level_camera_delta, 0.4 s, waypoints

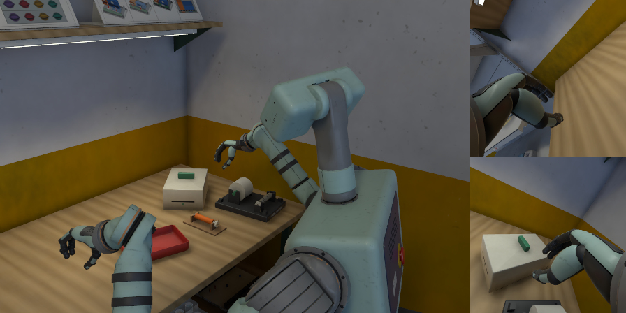R -40 539 1395, -47 88 -1, -51 -26 82, 34, tips 13 16 104, 18 62 105, 3 63 105. L -326 525 782, -38 91 17, 83 42 -37, 34, tips 13 -16 104, 18 -62 105, 4 -63 105. Base. Camera 1502, 0 35 94, 100 -1 0

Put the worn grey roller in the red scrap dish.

R617507455542471488501t500500500i500500500m500500500 L500500500500500500501t500500500i500500500m500500500 B500500500
